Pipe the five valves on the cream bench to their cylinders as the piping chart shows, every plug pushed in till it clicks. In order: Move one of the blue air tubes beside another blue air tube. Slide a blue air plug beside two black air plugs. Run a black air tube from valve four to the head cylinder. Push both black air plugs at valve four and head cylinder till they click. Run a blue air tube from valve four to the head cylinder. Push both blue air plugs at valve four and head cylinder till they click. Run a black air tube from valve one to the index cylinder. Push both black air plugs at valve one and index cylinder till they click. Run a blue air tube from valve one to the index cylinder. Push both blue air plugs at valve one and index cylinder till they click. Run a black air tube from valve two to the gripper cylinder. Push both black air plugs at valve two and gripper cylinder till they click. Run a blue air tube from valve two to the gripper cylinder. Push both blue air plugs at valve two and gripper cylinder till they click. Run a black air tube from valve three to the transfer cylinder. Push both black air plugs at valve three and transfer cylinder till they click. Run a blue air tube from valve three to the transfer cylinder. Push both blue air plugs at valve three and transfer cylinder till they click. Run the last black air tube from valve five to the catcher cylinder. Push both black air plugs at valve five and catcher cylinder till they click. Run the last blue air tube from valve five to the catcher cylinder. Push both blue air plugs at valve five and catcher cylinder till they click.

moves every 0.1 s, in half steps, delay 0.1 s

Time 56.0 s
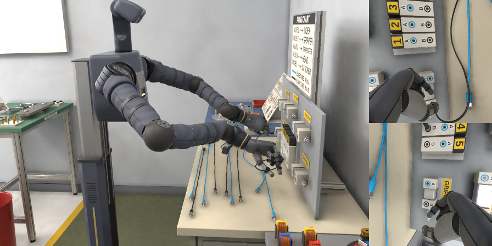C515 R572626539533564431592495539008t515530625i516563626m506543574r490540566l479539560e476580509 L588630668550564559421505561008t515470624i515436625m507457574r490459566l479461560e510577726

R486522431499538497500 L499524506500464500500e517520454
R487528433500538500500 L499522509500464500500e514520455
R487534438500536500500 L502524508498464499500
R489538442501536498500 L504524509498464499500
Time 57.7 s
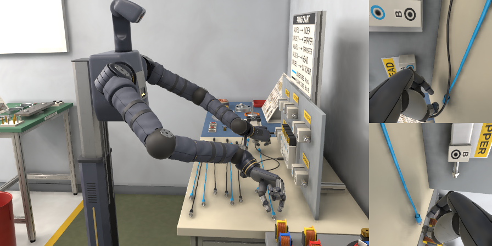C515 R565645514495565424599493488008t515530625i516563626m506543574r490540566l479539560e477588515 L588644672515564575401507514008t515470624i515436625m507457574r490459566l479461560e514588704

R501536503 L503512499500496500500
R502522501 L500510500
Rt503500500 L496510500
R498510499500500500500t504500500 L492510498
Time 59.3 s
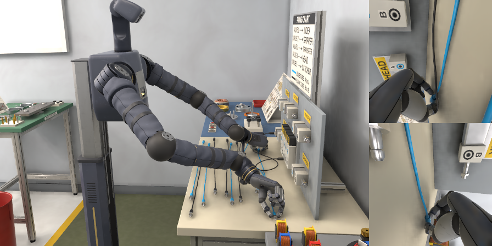C515 R565650514496564423599492488000t513538622i516560624m506544570r490540562l479539556e477591517 L585650671514564576401508511007t512468624i515436625m507457574r490459566l479461560e513592701

Rt502505499i501492498m500500497r500500497l500500498 Lt504497501i500504500
Rt503507498i502490497m500500497r500500497l500500498
Rt503509497i502488496m500500497l500500498 Lt504496500i501505500
Rm500500497r500501497l500501498 Lt504494500i501507500
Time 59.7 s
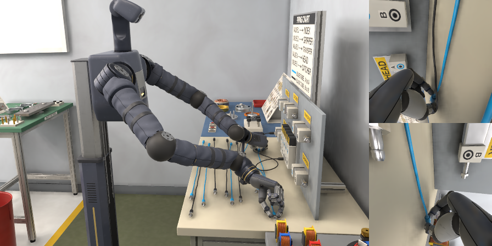C515 R565650514496564423599491488000t513537623i516560624m506544567r490540559l479540554e477591517 L585650671514564576401508512005t511467624i515437626m507457574r490459566l479461560e513592701

Rm500500497l500501498
Lt503495500i501509499
Rm500501498r499501499l500501499 Lt503497499i501508498
Lt503491497i502514496m499500499r500500499l500500499
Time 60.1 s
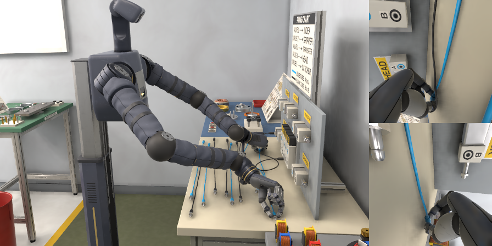C515 R565650514496564423599491488000t513538623i516560624m507544564r491541557l479541552e477591517 L585650671514564576401509512001t512463625i515439627m507457574r490459566l479461560e513592701

Lt504486496i503519494m500500497r500500497l500500497
Rr500502499 Lt504484495i504521493
R501502503 L500504500m500500497r500500497
R500492504 L499494497m500500497r500500497l501499498
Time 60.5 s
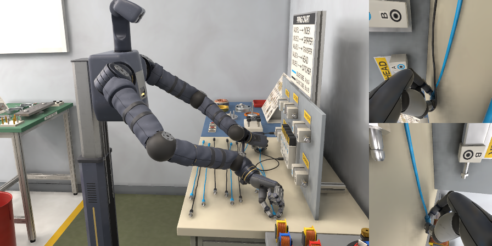C515 R565650514496564423599491488000t513538622i516560624m507545563r490543556l478541551e477591517 L585650671515564576401509512000t513461624i516439627m507457571r490460563l479461557e513592701

R495478509 L491482495m500500497l501499498e506488509
R487464511t501506499i501492498 L483468494t503486495m500500497r500500497l501499498e507484516
R482462510t501502500i501496499 L482462496t502490497i500515495m500500497l500500498
R485464509i501497499m500500501r500499501 L484464495t502493498i500512496m500500497r500499497l500500498
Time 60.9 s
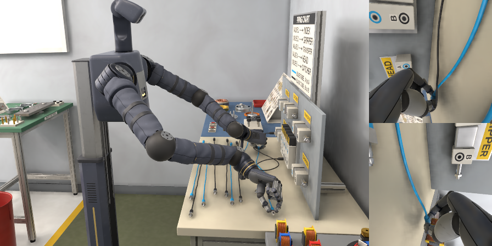C515 R564645516496564423599492488001t514536623i516559624m507545563r490543556l478541551e476590515 L583645670514564575401508512000t513462624i518441627m506457568r490459560l479459555e514590703

R491478506l500500501 L491476495l500500498
R499492502t500504499i500496499m500500502r500499501 Lm500499498l500499499
Rr500500501 L500500500m500499499r499499500
hold
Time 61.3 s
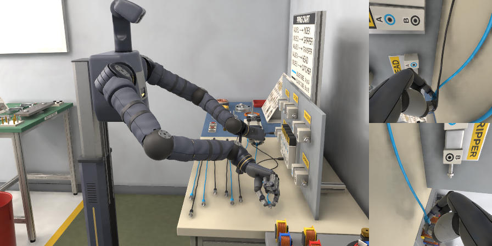C515 R562641517496564423599492488001t514536624i516560625m507545564r490542557l478541552e475588513 L581641669514564575401508512000t514464625i516442627m507456565r490459558l479459553e514589704

hold
R501490514500498500500e507492500 L503490495500502500500
R505482531500492500500 L507482488500506500500
R508472547500482500500 L507482488500518500500
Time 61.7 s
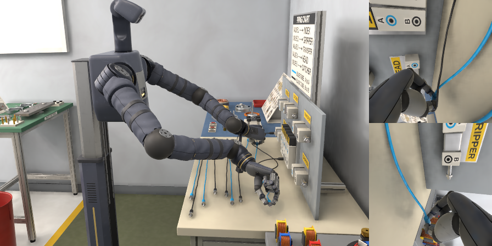C515 R562640519497564423599492489001t513536624i516559625m507545565r490542558l478541552e476588514 L582640668515564575401508513000t514464625i516442627m507456565r490458558l478459553e514588704

R508466559499470502500 L502488492502530501500
R510458565499464502500 L500490496502536501500
R510458567499462502500 L499488494501538503500
R511460566499462502500 L499488494501538503500m500500501e491474549
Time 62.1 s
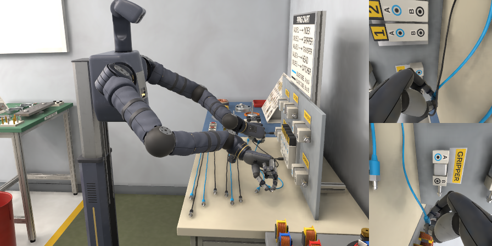C515 R565632531513564424599493512001t513536624i516559625m507545565r490542558l478541552e476586512 L583637666530564571406507534000t514464625i516442627m507456565r490458558l478459553e514586710

R511462566499462502500 L500490496502538501500e490474548
R511462566501462503500 L502490497502538501500e488476547
R513462567501462503500m500499501r500500501l501499501 L501490498501538503500i501510497e485476547
R513464567499462502500 L501490498499538502500e484474544
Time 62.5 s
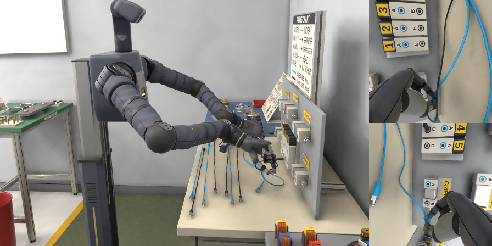C515 R569624546533564430592495539001t513536624i516559625m507545565r490542558l478541552e477582511 L584635665548563561419505559000t514464625i516442627m507456565r490458558l478459553e512581720

R513464567499462502500t500505499 L501490498499538502500i501511497
R511464566499460502500 L503490499502538501500
R513464567501460503500e515474498 L503490499502538501500t501490497i502512496
R513468567501462503500t501505498i501494498r500500499e518476502 L506490499501538503500t501489497i502513496m500500499r500499499
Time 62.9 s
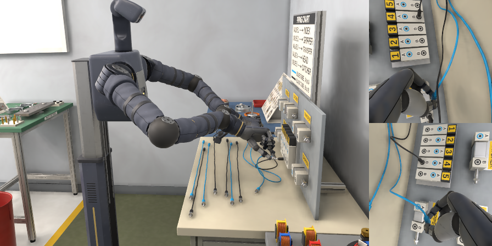C515 R572616561551563442577497564000t513536624i516560625m507544566r490542558l479540553e480578511 L585633664563563546439503579000t514464625i516442627m507456565r490458558l478459553e508575729

R515470568500462500500t501507498i501493498m500501499l500501499e520476505 L507490500501538503500t502487496i503514495m500500498l500500499
R514476569500462500500t501508497i501492497m500501498r499501498 L509492501501538503500t502486496i503515495r500499498
R515484570501462503500t501509497i501491497l500501498 L509492501499538502500t502484495i503516494l500500499
R515496570501462503500t502510497i502489497 L511492502499538502500i502516494
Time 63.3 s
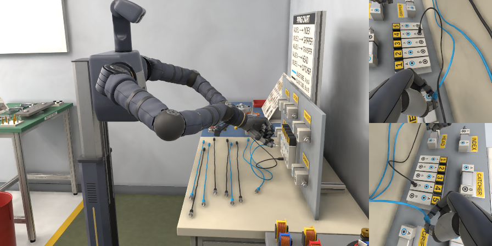C515 R576611576565564458556498583000t513537623i516559625m507545564r490543557l478541552e484573512 L587631663572564527463502593000t514464625i517442627m507456564r490457557l478459552e506569735

R515508570499460502500i502490497m500500499r500500499 L511496502501538503500m500499499
R514522565499460502500t502510497 L512500503502538501500
R515536561501462503500t502511497 L513500501502538501500t502485495i502515495
R520540552501464503500 L513500501501538503500t501487495i501514495l500500499
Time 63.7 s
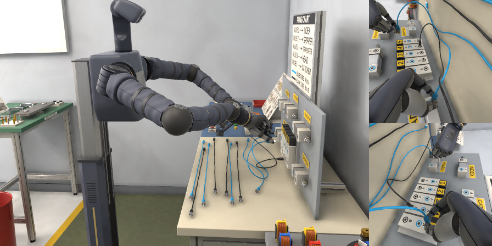C515 R580613592573565477530499595000t513537623i516559625m507545563r490543556l478542551e490570516 L589630663576564507491500600000t514464625i517443627m507455563r490457556l478459551e506562738

R527538540499468502500 L516500500501534503500t502485495i502515494
R530528523500480500500 L519506500501522503500t502484495i502517494
R527520510 L520508498t502486496i502515495
Rt502509497i501491497 L513506498500502500500t501490497i500511497
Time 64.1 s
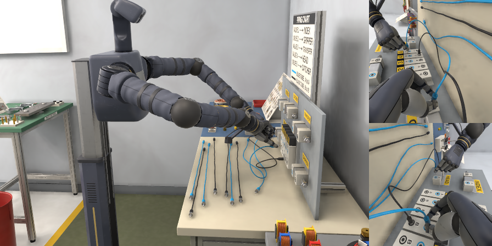C515 R586621600575565491512500599000t512537624i517559625m507545563r490543556l478542551e497566522 L593631662575565492511500599000t515464625i517442627m507455563r490457556l478459551e511554733

R503502499t502505499i500495499 Lt501492498i501510497m500501501r500500501l501500501
Rt502503499i500497499m500500501r500500501l500500501 Lm500501502l501500502
Ri500496499m500500502 Lr500501502
Rr500499502l501499502 Lt501490497m500500502
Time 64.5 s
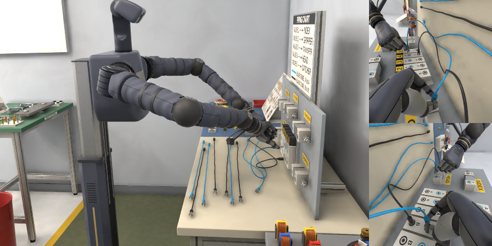C515 R587621600575565491512500599001t513537624i516559625m507545563r490543557l478542551e498566524 L594631662575565491512500599001t515465625i516442627m507456564r490457557l478459552e512554732

Rt501505499m500500502 L501500498
hold
L500498500
hold
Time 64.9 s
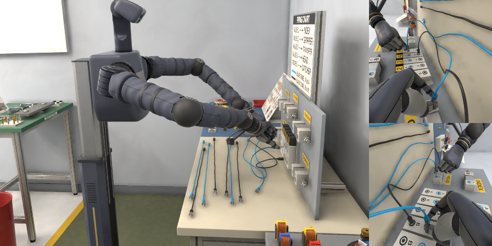C515 R587622600575565491512500599000t513537624i516560625m507545565r490542558l479541553e498566524 L594632662575565491511500599001t515464625i516442627m507455566r490458558l478459553e512554732

R502500501500502500500 L500498500501500503500
R506502501500508504500 L506498499500496507500
R509502501501512506500 L511498497499494509500
R510500499 L510498499
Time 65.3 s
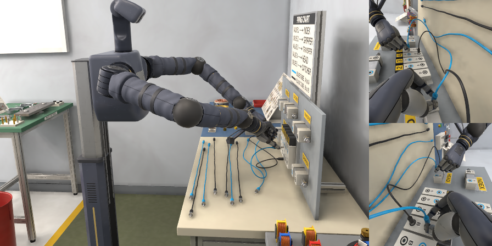C515 R587622600574567488516500599000t513537624i516560625m507545566r490542558l479541553e498566524 L595631662573568493510500600001t515464625i516442627m507455566r490458558l478459553e513552731

R510500499 L509500501502500501500
R510498499 L510498499
R507500500 L508498498
hold
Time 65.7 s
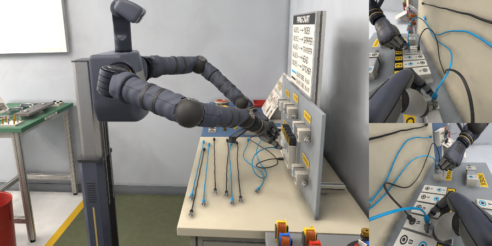C515 R590622599573567487518499598000t513537624i516560625m507545566r490542558l479541553e499567526 L597631662572569493509500600001t515464625i516442627m507455566r490458558l478459553e515550728

hold
hold
R503500499 L504502500
R507500500t501509497i501491497 L507502500t500487496i502514495l501501501
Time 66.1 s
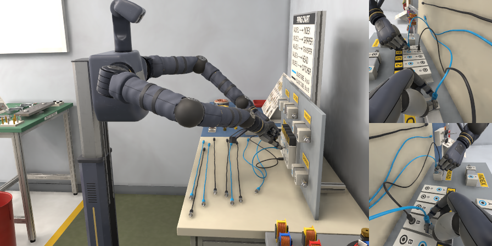C515 R590622599573567487518499598000t513537624i516560625m507545566r490542558l479541553e499567526 L597631661572569493509500600000t515464625i516442627m507455566r490458558l478459553e515550728

R514502497t502512496i502487496m500500499r500500499l500501499 L514502499t501482494i503519493m500500499l501500500
R519504495t501514495i502486495m500500498r500501498 L519504500t501479492i504522491m500500498r500499499l500500499
R518504494t501517494i503483494 L519504500t501476490i504524489r500499498
Rt502520492i504481492l500500499 Lt502473489i505527488
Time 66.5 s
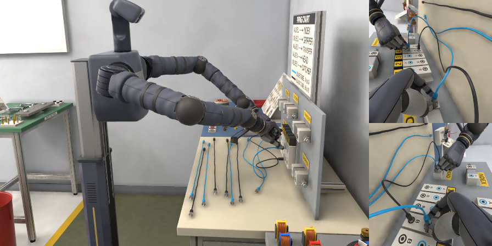C515 R591622599573567487518499598000t514537624i516559625m507545564r490542557l478541552e500566527 L599631661572569493510500600000t515464625i516443626m507455564r490457558l478459552e516551726

Rt502522491i504479491m500500499 Lt503470487i506529486m500500499l500499499
Rt502525489i503476489 L511502502t503468485i506532484
Rt503527487i501474487
hold
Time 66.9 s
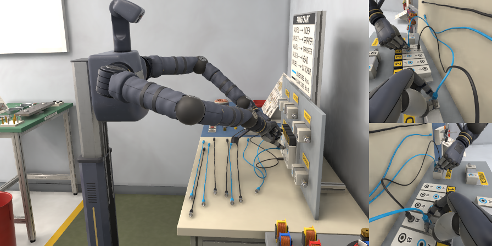C515 R592622599573567487518499598000t513539623i519558625m507545563r490543556l478541551e501565528 L599631661572569493510500600000t515463625i516443626m507455563r490457556l478458551e516551726

R506504499500496500500t503518493i501482493 L508502502499502497500t501479492i504522491
R497504501498482496500t501504499i501496499 L501504503498512492500t500495499i501505499
R493504500498474492500t501499500i502501500 L495504504497518489500t500501500i500499500
R493504500500482496500t501497500i502502500 L495504504500512493500t500502500i499498500
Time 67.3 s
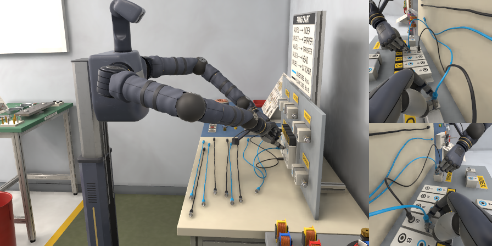C515 R591622599575565493510500600000t513538624i518559626m507545563r490543556l478541551e501563527 L599631661574566489515500599001t515464625i516442627m507455563r490457556l478458551e515552727

R496502500t501498500i501502500 Lt500503499i499497499
Lt500505500i499496499m500500501r500500501l500501501
R500500500500500500500 Lt500505500i499495499m500500502r500501502l501502503
R500500500 Lt500502500i500497499m500501507r500502506l501503504
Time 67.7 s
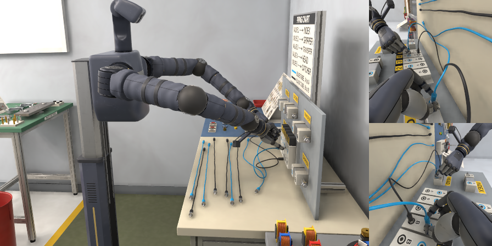C515 R591622599576564497504500600003t513535624i519561626m507545563r490543556l478541551e502557527 L598632662575564486518500598007t515468625i515438626m507455564r490457557l478459552e515554728

Ri500499500 Li500500499m500501504r500501504l500501504
Rt502499501i497496500m499499511r500497510l501498508 Lt501493500i501505500m499501508r500501507l501501506
L500500500498502499500i500504501r500501505
Ri498495500 Li500504500
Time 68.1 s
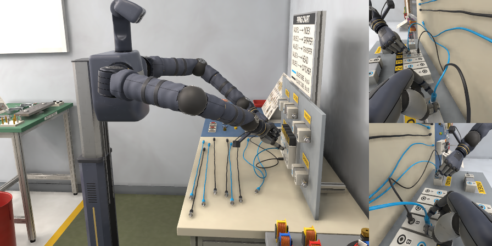C515 R591622599577564497504500600003t514534624i517560626m506543569r490540562l479540555e502558527 L598632662575564486518500598004t515467625i516438626m506457571r490459564l479461558e515554728

Rt501507498i500493498r500500502 Lt500499500i501506500
Rt502518494i502484493m500500498r500501498l500500498 Lt500496499i501505499
Rt503527489i504476488m500500497r500500497 Lt501485495i502515495m500500498r500500498l500499498
R501500498t504528488i505475487r500500497l501500497 L501500498t503474489i504523489m500500497r500500497l500500497
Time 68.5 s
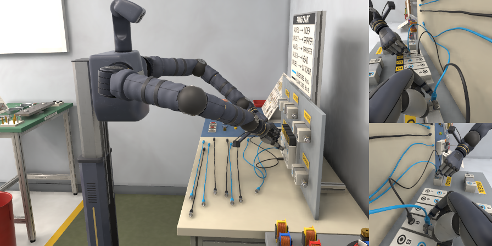C515 R591622599576564497504500600000t515535624i516557625m506544573r490540565l479539558e502558527 L598632662575564485519500598001t515465625i516441626m506457574r490460566l479461560e514554728

R506498499i505475487m500500497r500500497l501501497 L506500499t503470486i505527487
R508498498m500500497r500500497 L507498500i505526487m500500497r500500497l501500497
R511498497m500500497r500500497l500500498 L512498500t503472487m500500497r500500497
R515500498m500500497r500500497l500500498 L517500499m500500497l501499498
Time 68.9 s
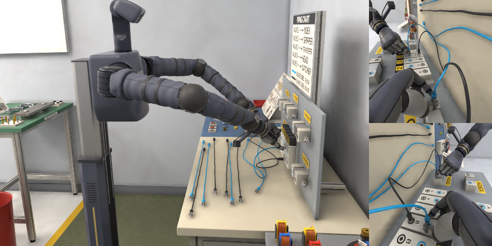C515 R591622599576565497504500600000t515536624i516556625m506544569r490540561l479540555e502556528 L598632662575564485519501598000t516463624i516442626m506457570r490460562l479461556e515554728

R519500495 L520500498m500500497r500500497l500499498
R522500495t502527489i505475488m500500497r500501497l500501498 L523500497
R525502494 L526500500t501473488m500500497r500499497l500500498
R528502493m500500497 L529502499
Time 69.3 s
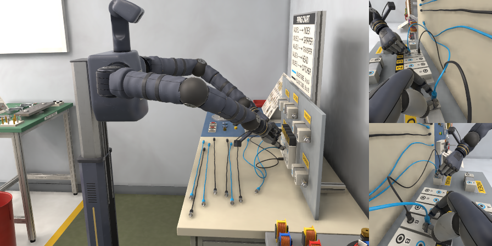C515 R592622599576565497504500600000t517536624i516557625m506544566r490540558l479541552e504552530 L599631661575564485520501598000t518462624i517442626m506456567r490460559l479460553e516554726

R531502491r500501499l500501499 L532502498m500500497r500499498l500499498
R529502492 L531502500
Rt501526488m500501499r499501499 L526502500
R519504495 L522504499m500499499r499499499l500499499
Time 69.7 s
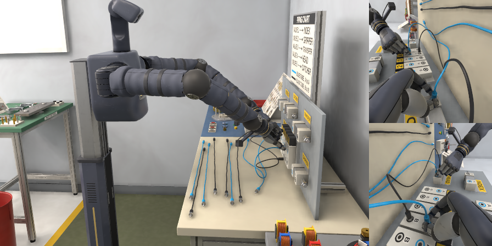C515 R593622599576565497504500600000t518537624i516557625m506544564r490541557l478542551e507547534 L601631661575564484520501598000t518462624i517442625m506456564r490459557l478459551e516555725

R510504499 L512504500
R501504498r500502499 L503504499
R494504499 L497504498
R491502499 L494502499
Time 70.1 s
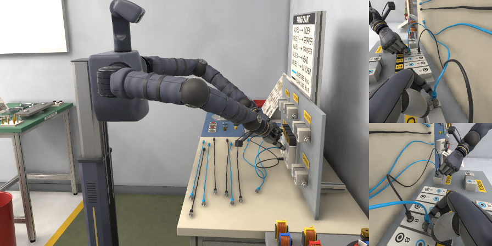C515 R593622599576564497504500600000t518537624i516557625m506545563r490543556l478542551e504552530 L600631661575564485519500598000t517463624i516442625m506455563r490458556l478458551e516554726

L494502499
hold
Lt503473487r500499500
hold
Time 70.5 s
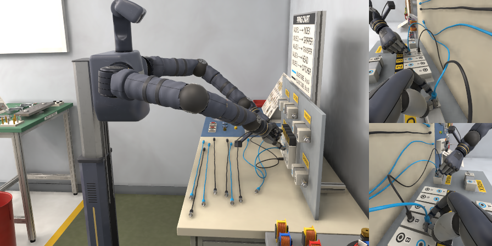C515 R592622599577564497505500600000t517537624i516558625m506545563r490543556l478542551e503556528 L600632662575564485519500598000t516463624i516442625m506455563r490458556l478458551e515554727

Rt502517494i503482493 Lt502482493i503518493
R497500501t501504499i501496499 L497500498t500496499i500504499r500501500
R496496500t500499500i500501500 L496496500t500501500i500499500
R487484499500502500500t500498500i500502500 L488484500500498500500t500502500i500498500
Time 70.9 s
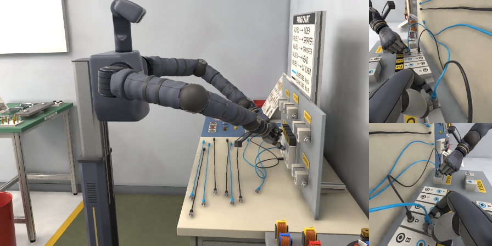C515 R592622599577564497505500600001t517536624i516558626m506545563r490543556l478542551e503556528 L600632661575564485519500598001t516464624i516441626m506455563r490458556l478458551e515554727

R477472500500506500500t500497499i500503499 L482472503500492500500t500503500i500497500
R467462492500518500500t500497500 L475462506500480500500t500503500i499496500
R464458483501530498500t499497500i499503500m500500503r500499502l500500502 L472462511498470499500t499504500i499497500m500501504r500501504l500501501
R463464468501536498500t499498501m500499507r500498506l500499504 L468468518498466499500l501502505
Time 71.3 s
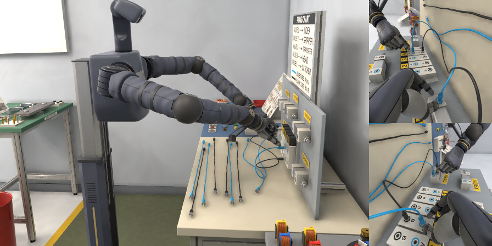C515 R587616598576565490513500599005t516533624i516562625m506545563r490543556l478542551e498563523 L596626663576564493509501600006t516467624i516437626m506455563r490459556l478458551e512551732

R463474461501538498500m500499504r500498504l501498506 L468476525498464499500m500502505r500501507l500502504
R462488458501538498500t499499500m500498505r500498506l500499504 L468482530498464499500m500500506l501501506
R461498457501538498500m500499504r500499505l500500503 L466488533499464497500r500500504
R460504454499538497500m500499504l500500502 L466492533499462497500m500499504r500500502l501501504
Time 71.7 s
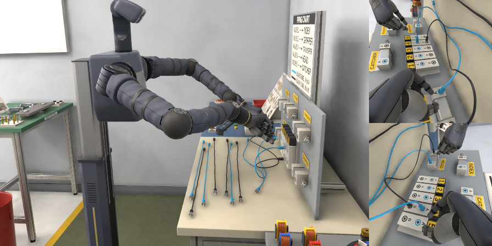C515 R579612589571564470540498592007t515531624i515563625m506543569r490540562l478540557e489573517 L589621669576563512483502598008t515469624i515436626m506457570r490460563l479460557e504555741

R459510456499538497500 L466498533498462499500r500500502l500500502
R462516455501536498500m500501502r500500501 L468504532500464500500m500500502l500500501
R463520456501536498500r500500501l501499501 L470506533500464500500m500500502e490512505
R465520457500538500500 L470508533499462497500
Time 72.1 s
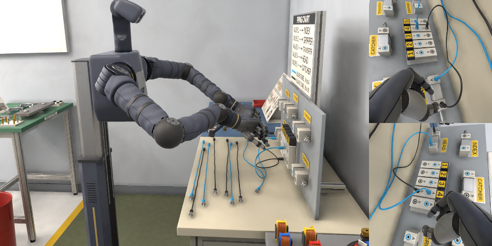C515 R570614578561563453563496577007t515531624i515563625m506543573r490540565l478540558e483580515 L582621677571563532457503590008t515469624i515436626m506457573r490460566l479461559e497561746

R463522456500538500500m500500501e488518500 L468512532499462497500
R465524457500536500500m500500501 L470514533498464499500
R465524457500536500500 L471514532498464499500
R466526456501538498500 L471516532500462500500
